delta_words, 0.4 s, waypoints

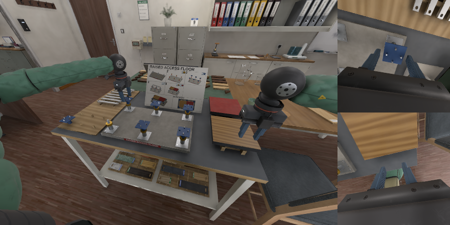R 308 330 295, 0 100 0, 97 0 -24, 42. L -274 356 645, 0 100 0, 23 0 97, 68. Base. Camera 453, 0 60 80, 100 0 0

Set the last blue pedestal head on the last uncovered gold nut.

R near 1 tipaway 0 L left 72 up 30 near 29 B500500500
